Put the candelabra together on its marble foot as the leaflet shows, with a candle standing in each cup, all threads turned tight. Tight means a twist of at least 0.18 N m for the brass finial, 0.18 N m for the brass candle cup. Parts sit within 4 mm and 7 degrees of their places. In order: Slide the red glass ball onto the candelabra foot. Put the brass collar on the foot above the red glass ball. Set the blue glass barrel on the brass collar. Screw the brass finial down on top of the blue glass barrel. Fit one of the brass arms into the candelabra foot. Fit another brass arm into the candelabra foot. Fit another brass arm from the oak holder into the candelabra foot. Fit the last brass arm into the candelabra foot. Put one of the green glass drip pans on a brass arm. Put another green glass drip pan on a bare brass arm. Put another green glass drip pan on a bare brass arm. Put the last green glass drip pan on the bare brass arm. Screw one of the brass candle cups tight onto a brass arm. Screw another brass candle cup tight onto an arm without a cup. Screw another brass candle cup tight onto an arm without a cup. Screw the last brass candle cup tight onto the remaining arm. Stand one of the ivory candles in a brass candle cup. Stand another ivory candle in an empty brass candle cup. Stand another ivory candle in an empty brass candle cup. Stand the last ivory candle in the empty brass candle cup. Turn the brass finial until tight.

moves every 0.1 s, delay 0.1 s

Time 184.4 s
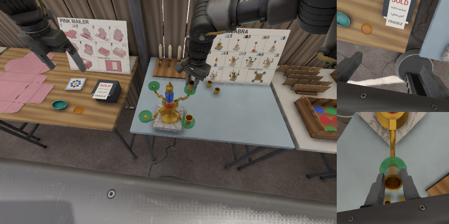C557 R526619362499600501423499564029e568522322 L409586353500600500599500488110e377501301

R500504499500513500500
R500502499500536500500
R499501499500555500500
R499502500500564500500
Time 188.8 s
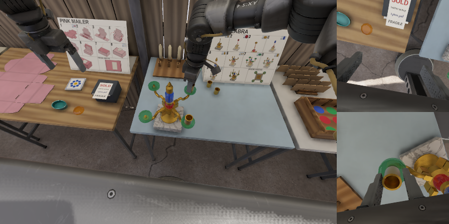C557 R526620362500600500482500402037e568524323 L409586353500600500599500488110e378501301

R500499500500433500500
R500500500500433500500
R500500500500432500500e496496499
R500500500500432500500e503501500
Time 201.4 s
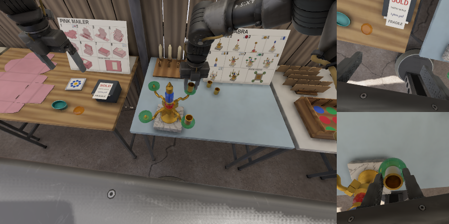C557 R526621362500600500597500524037e566521322 L409586353500600500599500488110e378501302

R501500500500432500500e500500500
R500499499500433500500e500500500
R500499500500433500500e500500500
R500500500500433500500e499499500
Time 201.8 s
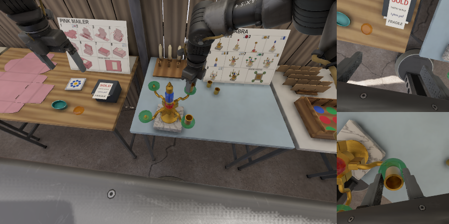C557 R526621362500600500542500591037e566521322 L409586353500600500599500488110e378501301

R500500500500446500463e499499500
R500500500500469500500
R500500500500489500500
hold
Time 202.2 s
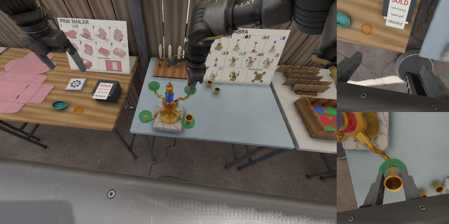C557 R526621362500600500483500599029e566521322 L409586353500600500599500488110e378501302

R500500500500513500500
R500500500500537500500
R500500500500558500500
R500500499500566500500
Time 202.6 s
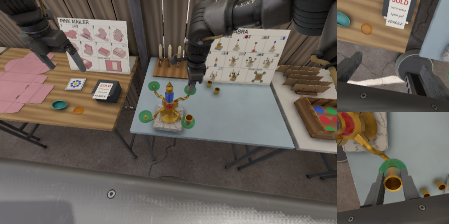C557 R526621362500600500511500599029e567524323 L409586353500600500599500488110e378501302

R500500499500568500500
R500500499500568500500
R500501500501567500500
R499501500501568500500e504513503
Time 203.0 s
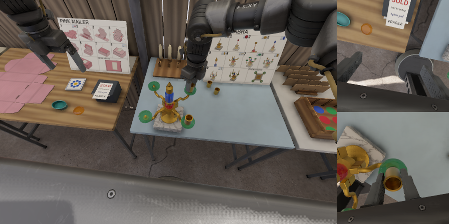C557 R526621362500600500584500554029e571530325 L409586353500600500599500488110e377501302

R500501500500567499500e501506501
R500501500500567499500e497500500
R500501500500567499500e499500500
R499501500501567499500e500501500
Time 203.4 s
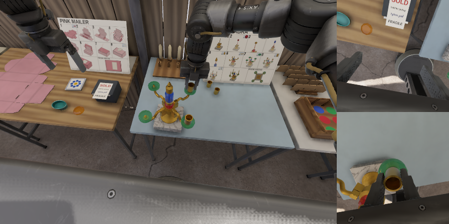C557 R526621362500600499595500468029e571531325 L409586353500600500599500488110e377501302

R499501500501567500500e500500500
R499501499501567500500e500500500
R499501499500567500500e500500500
R499501500500568500500e500501500
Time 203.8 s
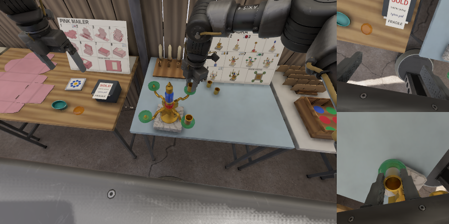C557 R526621362500600500536500407029e571531325 L409586353500600500599500488110e377501302

R499502500500568500500e499501500
R499501500500567500500e499499500
R500501500501567499500e500501500
R499501501501569499500e500501500
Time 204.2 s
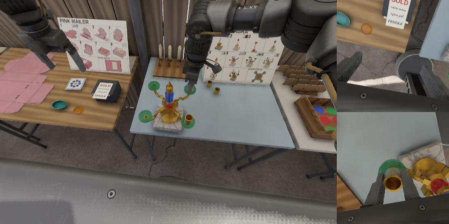C557 R526621362500600499450499413030e571532325 L409586353500600500599500488110e377501302

R500501501501568500500e502504501
R500501501501568500500e501503501
R500502499501555500500
R499502498500532499500
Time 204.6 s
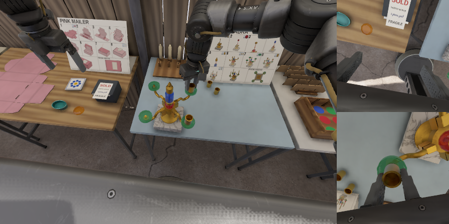C557 R526621362500600500401500483029e571533325 L409586353500600500599500488110e377501301

hold
R497502496
hold
R497502495500500501510
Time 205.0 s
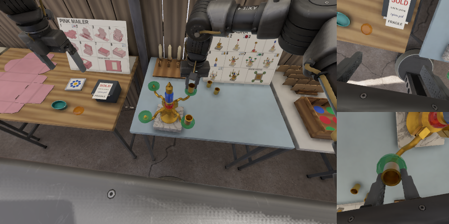C557 R527620363501600501400501500029e571533325 L409586353500600500599500488110e377501301

R497502495499500501508
hold
R500502496
R501502496500497500500
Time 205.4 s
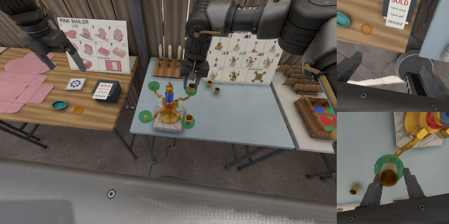C557 R526621362500600500400500500038e572533325 L409586353500600500599500488110e378501301

R500502496500480500500e499492498
R500502496499460500500
R501501496499447500500
R501500499499444500500
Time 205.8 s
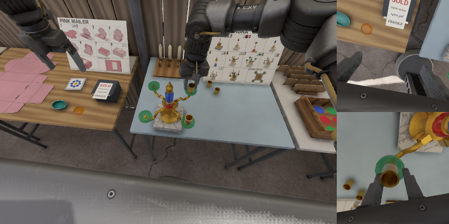C557 R526621362500600500405500468037e570530325 L409586353500600500599500488110e378501302

R501499501500444500500
R500500500500447500463e494487497
R500500500500465500500
R500499499500484500500
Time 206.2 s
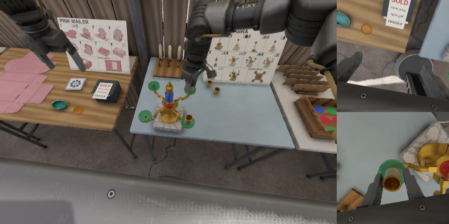C557 R526621362500600500448500414031e568526323 L409586353500600500599500488110e377501301

hold
R500501499500503500500
R499501499500521500500
R499501500500540500500
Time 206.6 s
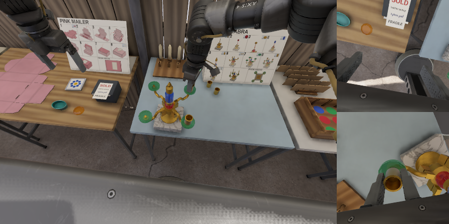C557 R526621362500600499452500412029e568526323 L409586353500600500599500488110e377501302

R499501501501554500500e506512503
R500502501501556500500
R500501501501557500500
R500502500501554500500
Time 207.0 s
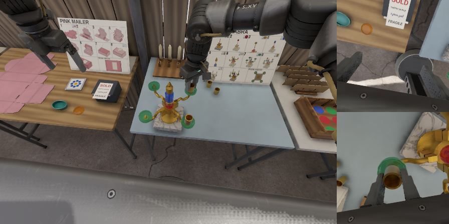C557 R526621362500600500409500459029e571531325 L409586353500600500599500488110e378501302

R500502498500538500500
hold
R498502499
hold
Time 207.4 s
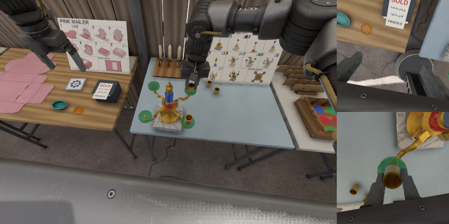C557 R526621362500600500400500499029e572533325 L409586353500600500599500488110e377501302

hold
hold
R499502499500501500512
hold
hold
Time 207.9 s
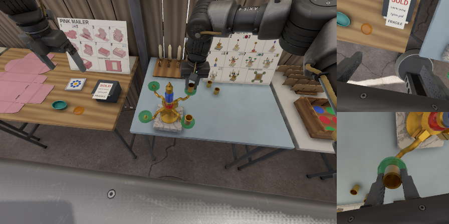C557 R526621362500600500400500499041e572534325 L409586353500600500599500488110e377501302

hold
R500493500
R500482500e498485497
R503466500e499468492
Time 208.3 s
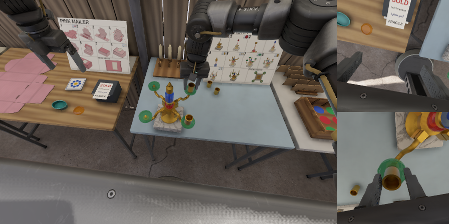C557 R526619362500600500400500500041e572532325 L409586353500600500599500488110e377501301

R509451499e503458488
R524451499e516461486
R545463500e534472486
R562487501e547488488
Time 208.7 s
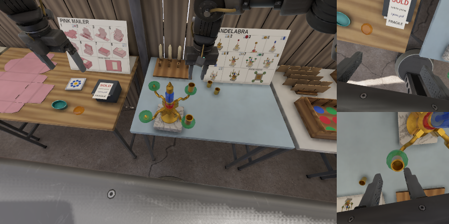C557 R535602362500600501400500500041e578518320 L409586353500600500599500488110e378501302

R569509502e552503490
R568524502e549513492
R564531501e545518492
R555528500
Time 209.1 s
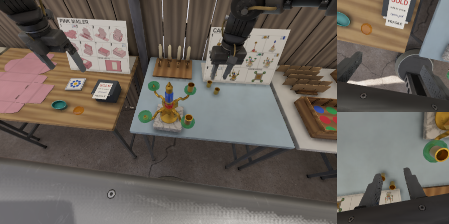C557 R560608362500600500400500500041e597521316 L409586353500600500599500488110e377501301

R541522500
R526513500
R512506500
hold
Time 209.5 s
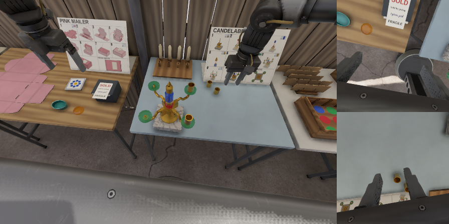C557 R572614362500600500400500500041e605525314 L409586353500600500599500488110e377501301

hold
hold
B500500501
R500500500 B504500508
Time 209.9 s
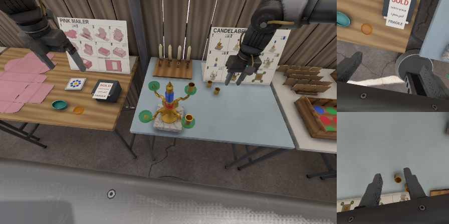C557 R572614363500600500400500500041e605525314 L409586353500600500599500488110e378501301

B511500523
R498500501 B520501541
R497501503 L497502502 B527501556
B533502565
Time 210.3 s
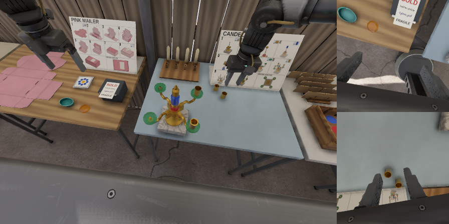C557 R571614363500600501400500500041e604525315 L409586353500600500599500488110e377501302

L497501500 B536502571
R499500500 B537502574
B535502570
B531502564
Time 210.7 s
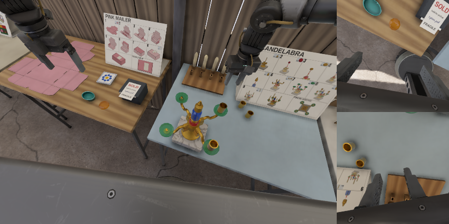C557 R571614363500600500400500500041e604525314 L408586353500600500599500488110e377501301

B526501553
B519501538
R502499498 L502499499 B511501521
hold
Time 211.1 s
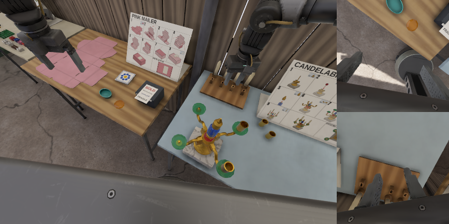C557 R571614362500600500400500500041e605525314 L409586353500600500599500488110e378501300

R503499497 L503498498
R502499498 L502498499
hold
hold
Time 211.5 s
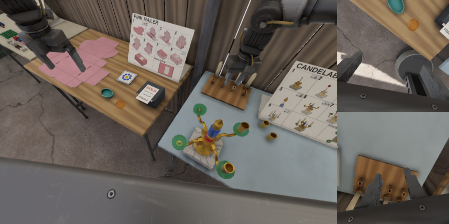C557 R572614363500600500400500500041e605525315 L409586353500600500599500488110e377501302

hold
hold
hold
R508504495500491500504 B500500500
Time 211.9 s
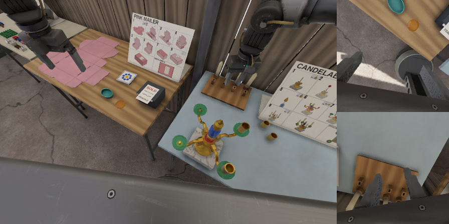C557 R572614363500600500400500500041e605525314 L409586353500600500599500488110e378501302

R516509491500480500500
R527516485500466500500
R534520480500456500500
R540523477500450500500
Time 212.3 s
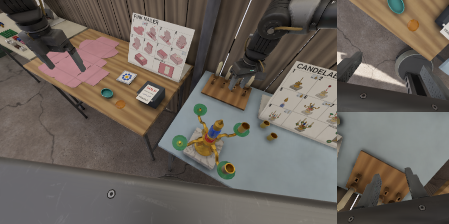C557 R580619358500600500407500462045e613526310 L409586353500600500599500488110e378501301

R540523477500450500500e534512481
R540523477500449500500e536517479
R539523477500449500500e535519478
R540523477500448500500e533520477
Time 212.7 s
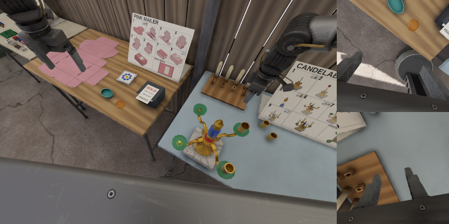C557 R595628349500600500450500413045e626531303 L409586353500600500599500488110e378501301

R540523477500448500500e532523476
R539523477500449499500e530522475
R539523477500449499500e528521474
R538523478500450499500e524519475
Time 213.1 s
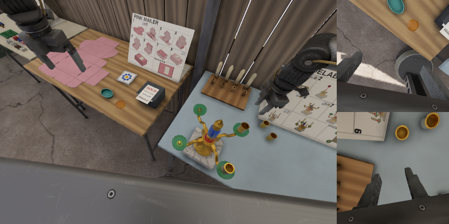C557 R610637340500600500516500401045e637540293 L409586353500600500599500488110e377501302

R536521479500454500500e521517476
R528517483500463500500e518515478
R520511488500473500500
R510506494500485500500
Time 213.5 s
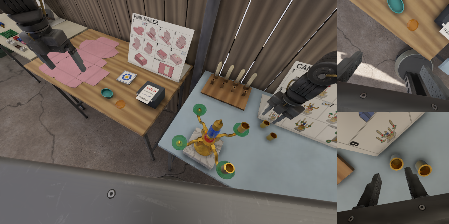C557 R622644334500600500562500421045e644545285 L409586353500600500599500488110e377501302

hold
R500500500
hold
hold
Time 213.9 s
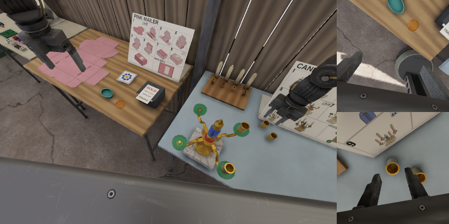C557 R623644333500600500566500425045e645545284 L409586353500600500599500488110e378501301

R500511500
R499522500
R499530500
R499529501
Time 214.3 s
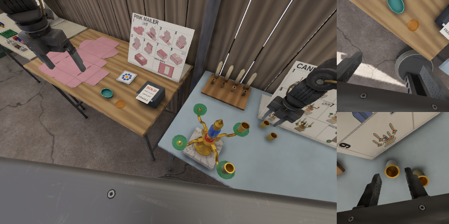C557 R623651333500600500566500425045e644549286 L409586353500600500599500488110e378501301

R500523500
R500516500500500500460
R500507500501500500460
R500503500501500500460
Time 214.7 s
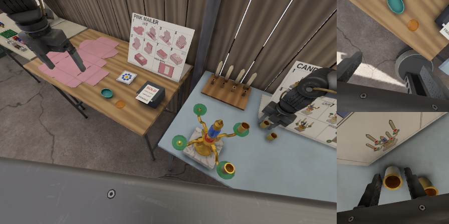C557 R623658333500600500566500425029e643553288 L409586353500600500599500488110e377501301

R500500500500500500471
hold
R500500500
hold
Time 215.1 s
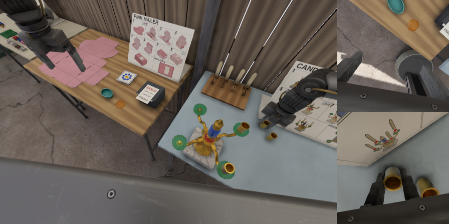C557 R623658333500600500566500425029e643554288 L409586353500600500599500488110e378501301

hold
R490494500500488500500
R480487501500475500500
R467478502501460500500e490481512
R460474502500452500500
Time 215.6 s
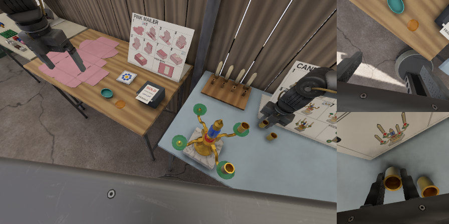C557 R618655334500600500580500440029e641550290 L409586353500600500599500488110e377501301

R455471503500446500500e484482518
R454471503499444500500e485486517
R455472502500445500500e482484518
R454472502500445500500e478478520
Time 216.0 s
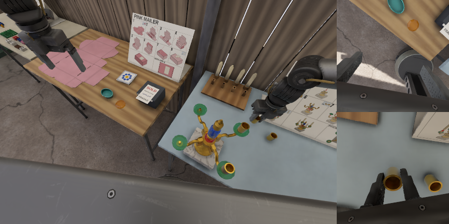C557 R601645335500600500600500506029e636544296 L409586353500600500599500488110e378501301

R454471502500444500500
R454471502499444500500
R454471502499445500500
R454471503500445500500
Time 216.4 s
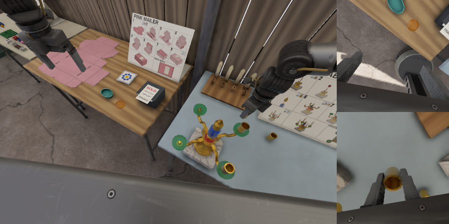C557 R584634335500600500570500571029e625534304 L409586353500600500599500488110e378501301

R455471503500445500500e467472517
R455471503500445500500e466472515
R455471503500445500500e464472513
R454472502500444500500e462475512
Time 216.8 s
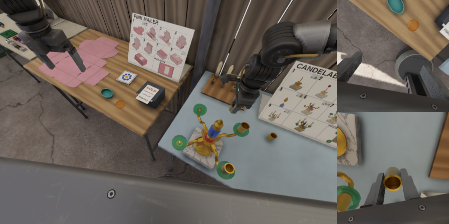C557 R567623337500600501505499600029e612524310 L409586353500600500599500488110e378501301

R454472502500444500500e461474510
R453474502500444500500e460476509
R453477503499446500500e459479508
R454482503500449500500e459483507
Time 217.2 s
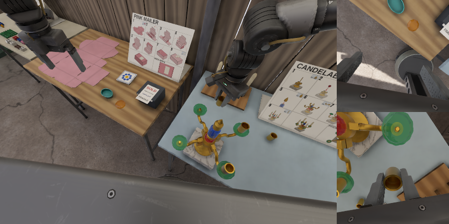C557 R549613337500600501436499577029e597515314 L409586353500600500599500488110e378501301

R464493503500458500500e465487505
R476503501500469500500e475493504
R489506500500483500500e486498503
R496503500500493501500e495500501
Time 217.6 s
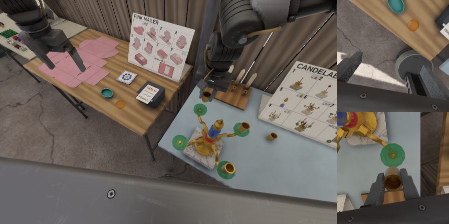C557 R536610338501600500406500535029e586511316 L409586353500600500599500488110e378501301

hold
hold
hold
R498506492
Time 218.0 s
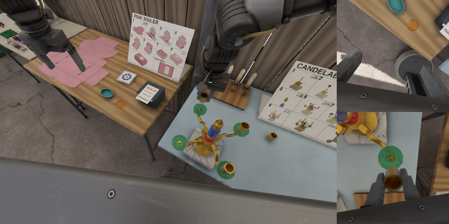C557 R535611338500600500405499533029e586511316 L409586353500600500599500488110e378501301

R496514485
R496517485
R498515492
R500512498
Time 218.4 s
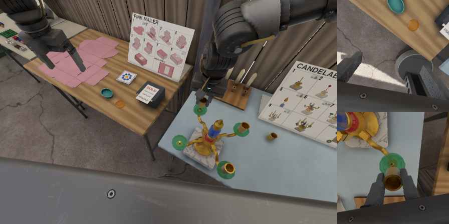C557 R534616334500600501406499533029e585515317 L409586353500600500599500488110e378501301

R500511499
R500508500
R500506500500504500500
R500503500500524500500
